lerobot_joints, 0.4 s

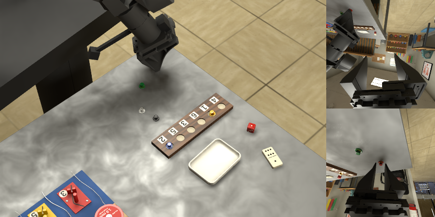R joints 48 28 111 11 90 0, 350 27 18, 34 38 -86, -74 67 0, 24. L joints 18 -59 161 12 87 12, 295 206 169, 86 -33 -39, 26 94 -22, 75. Camera 956 -634 952, -42 47 -78, 76 65 -1
{"right_j1.pos": 48.4, "right_j2.pos": 27.7, "right_j3.pos": 110.7, "right_j4.pos": 10.9, "right_j5.pos": 90.0, "right_j6.pos": 0.4, "right_grip.pos": 32, "left_j1.pos": 17.7, "left_j2.pos": -59.3, "left_j3.pos": 160.8, "left_j4.pos": 11.6, "left_j5.pos": 87.0, "left_j6.pos": 12.3, "left_grip.pos": 100}

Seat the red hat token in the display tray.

{"right_j1.pos": 48.4, "right_j2.pos": 27.7, "right_j3.pos": 110.8, "right_j4.pos": 10.2, "right_j5.pos": 89.7, "right_j6.pos": 0.5, "right_grip.pos": 32, "left_j1.pos": 17.7, "left_j2.pos": -59.3, "left_j3.pos": 160.8, "left_j4.pos": 11.6, "left_j5.pos": 87.0, "left_j6.pos": 12.3, "left_grip.pos": 100}
